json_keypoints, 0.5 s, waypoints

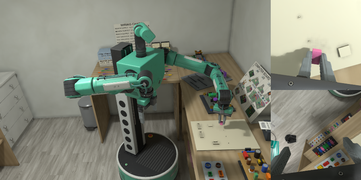R 383 -455 358, 0 0 -100, 0 100 0, 110. L 637 10 62, 1 0 -100, -100 -1 -1, 17. Base. Camera 932 -1243 1085, -53 68 -51, 82 56 -11
{"right": {"points": [383.0, -455.2, 477.8, 382.7, -520.0, 357.7, 382.9, -390.0, 357.9]}, "left": {"points": [635.7, 10.3, 182.1, 618.2, 9.8, 62.0, 654.8, 10.4, 62.2]}, "base": [0.0, 0.0, 0.000]}

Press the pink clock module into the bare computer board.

{"right": {"points": [382.8, -454.8, 477.9, 382.5, -519.7, 357.9, 382.6, -389.7, 358.0]}, "left": {"points": [592.6, 75.8, 264.4, 583.1, 76.4, 144.4, 603.1, 75.4, 144.5]}}
